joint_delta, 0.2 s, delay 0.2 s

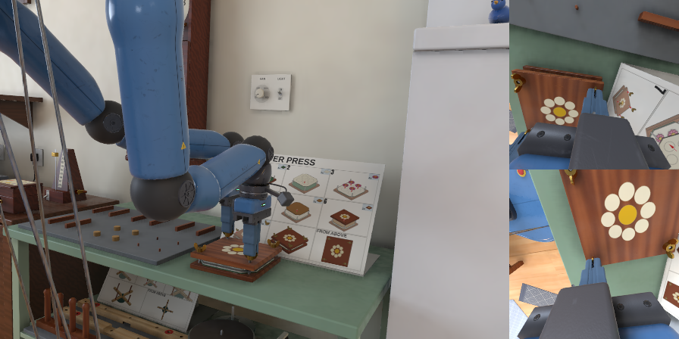R joints -2 2 103 0 -105 -90, 446 -204 811, -1 0 -100, 100 3 -1, 2. L joints -29 37 51 0 -87 121, 574 -60 811, 0 0 -100, 100 3 0, 2. Torso joints 687. Base. Camera -360 -642 1105, 87 47 -12, 48 -87 5

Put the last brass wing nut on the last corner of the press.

R500500491500509500498 L500504485500511500498 B500500500
